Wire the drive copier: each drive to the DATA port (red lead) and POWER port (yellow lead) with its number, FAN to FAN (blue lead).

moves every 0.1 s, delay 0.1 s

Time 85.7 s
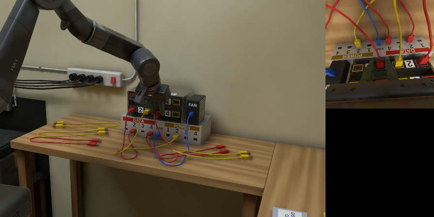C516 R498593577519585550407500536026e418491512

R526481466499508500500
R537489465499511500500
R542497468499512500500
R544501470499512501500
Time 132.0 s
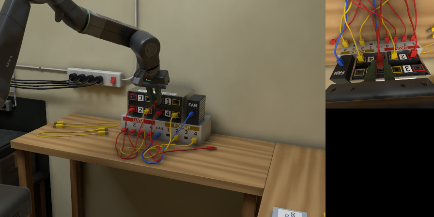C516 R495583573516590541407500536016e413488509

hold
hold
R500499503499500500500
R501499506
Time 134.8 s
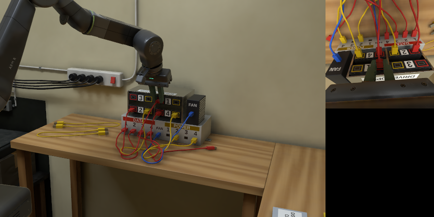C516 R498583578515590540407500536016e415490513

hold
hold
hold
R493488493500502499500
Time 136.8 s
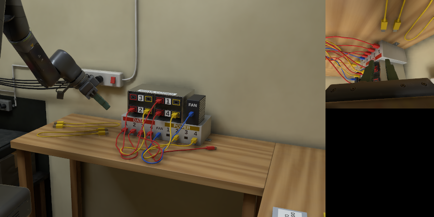C516 R447596591568571518474500596026e386486525

R486536504502508497500
R493533501501504499500
R497526500
R499514499
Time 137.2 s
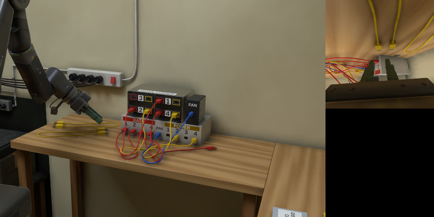C516 R443609593572568514481500598026e386493535

hold
hold
hold
hold
hold
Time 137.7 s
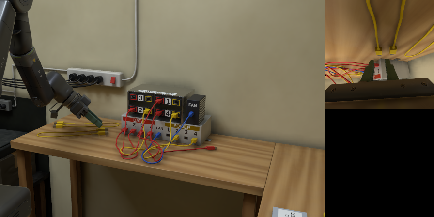C516 R443611593571569514481500598026e387494538

R501499500
hold
R500499499500501500500
R500499499
hold
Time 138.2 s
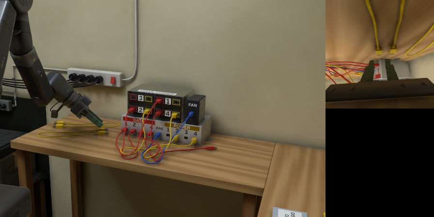C516 R443611593571569514482500598026e387495538

hold
R500505499
R500514499
R500519499
R500518499500499501500
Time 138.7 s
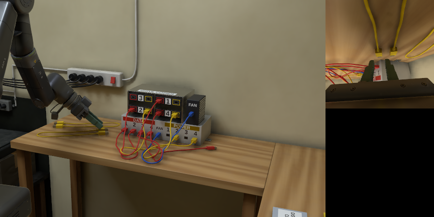C516 R443614593571569513482500598026e388496540

R500512499
R500505499500500500500
hold
R499499499500500500474
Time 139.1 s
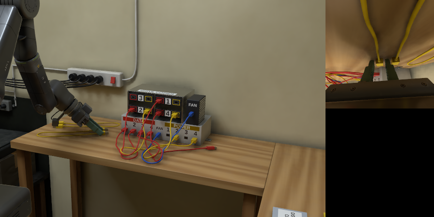C516 R444619593571569514481500598026e390499543

hold
hold
hold
hold
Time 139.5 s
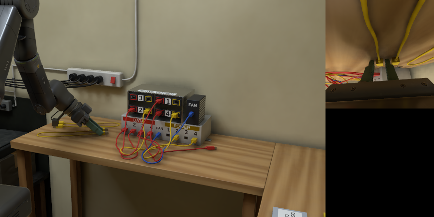C516 R443619593571569514481500598022e390499543

hold
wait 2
R500485496500499501500
R502470491500498502500
R506457485500496503500
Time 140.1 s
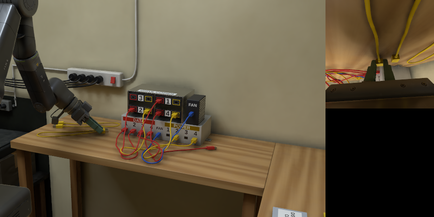C516 R444613591570570515480500598016e389495538

R511453481499494503500
R518455476499493504500
R526461472498491504500
R534470468498489504500
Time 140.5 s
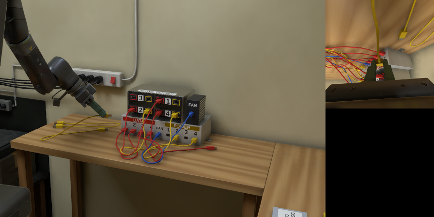C516 R449597583564574520471499596016e388485522

R538476467498489504500
R538481468498489503500
R537484471498488502500
R535487476498489502500
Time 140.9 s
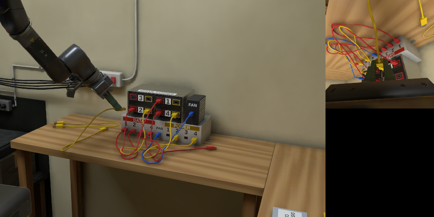C516 R464587569556578529455499589016e390478504

R533489481498490501500
R530491483498490501500
R530493486499489501500
R531494490499487500500
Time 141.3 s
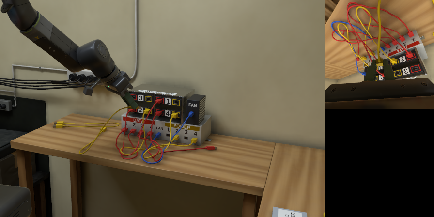C516 R478583560549580536442499581016e392477498

R532496493499486499500
R534497495500485499500
R539500501502482499500
R543502506503479498500
